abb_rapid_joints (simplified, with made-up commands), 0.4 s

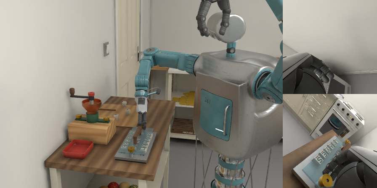R joints 106 78 -117 133 79 -38 -1, 379 -229 906, 0 0 -100, 55 83 0, 23, tips 14 27 124, 24 65 126, 5 65 125. L joints 146 41 -73 70 -90 115 -150, 451 300 1406, 0 0 -100, -100 0 0, 45, tips 15 -17 124, 21 -77 125, 4 -77 125. Torso joints 282. Base. Camera 985 899 1471, -45 -84 -30, -89 47 1
T_ROB_R: MoveAbsJ [106.4,78.0,-117.1,132.6,78.8,-37.7,-1.2], v10, fine, tool0;
T_ROB_R: g_MoveTo 22.5;
T_ROB_R: Set_thumb [13.7,27.5,124.3];
T_ROB_R: Set_index [24.3,65.2,126.2];
T_ROB_R: Set_middle [4.5,64.9,125.4];
T_ROB_L: MoveAbsJ [146.0,41.2,-73.3,70.4,-90.2,114.9,-149.6], v10, fine, tool0;
T_ROB_L: g_MoveTo 44.6;
T_ROB_L: Set_thumb [15.2,-17.2,124.1];
T_ROB_L: Set_index [21.0,-76.6,125.4];
T_ROB_L: Set_middle [4.2,-77.0,125.1];
Set_torso [282.5];
Set_base [0.0,0.0,0.0];

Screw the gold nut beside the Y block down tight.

T_ROB_R: MoveAbsJ [103.1,69.5,-111.6,117.6,116.3,-50.9,-60.6], v150, fine, tool0;
T_ROB_R: g_MoveTo 37.2;
T_ROB_R: Set_thumb [14.6,21.2,124.3];
T_ROB_R: Set_index [24.0,72.9,125.2];
T_ROB_R: Set_middle [5.9,72.5,125.4];
T_ROB_L: MoveAbsJ [146.0,41.2,-73.4,70.4,-90.2,114.9,-149.6], v10, fine, tool0;
T_ROB_L: g_MoveTo 44.7;
T_ROB_L: Set_thumb [15.4,-17.1,124.1];
T_ROB_L: Set_index [21.0,-76.4,125.2];
T_ROB_L: Set_middle [4.2,-77.4,124.9];
Set_base [0.1,0.2,0.0];
